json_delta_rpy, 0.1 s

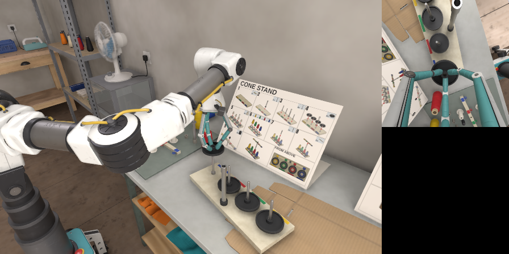R 568 -472 147, 0 -1 -100, -57 82 -1, 13, tips 0 -14 198, 10 6 199, -11 6 199. Base. Camera 73 -961 630, 55 67 -50, 75 -66 -6

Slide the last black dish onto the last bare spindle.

{"arm": {"position": {"x": -0.2, "y": 0.0, "z": -1.4}, "grip": 0.00}}
